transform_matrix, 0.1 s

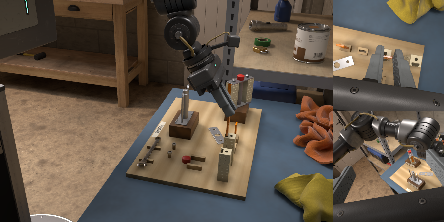R 399 -36 497, 36 90 -23, 91 -40 -15, 110. L 698 132 158, 55 13 -82, 23 -97 0, 16. Base. Camera 963 -623 558, -44 77 -46, 87 50 1
right matrix: 0.224 0.906 0.360 0.399 0.157 -0.398 0.904 -0.036 0.962 -0.146 -0.231 0.497; gripper: 0.110
left matrix: 0.802 0.226 0.553 0.698 0.186 -0.974 0.128 0.132 0.568 0.000 -0.823 0.158; gripper: 0.016
base: 0.000 0.000 0.000

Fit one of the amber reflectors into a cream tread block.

right matrix: 0.223 0.906 0.360 0.398 0.157 -0.398 0.904 -0.036 0.962 -0.145 -0.231 0.497
left matrix: 0.801 0.226 0.554 0.698 0.186 -0.974 0.128 0.132 0.568 0.001 -0.823 0.155; gripper: 0.011
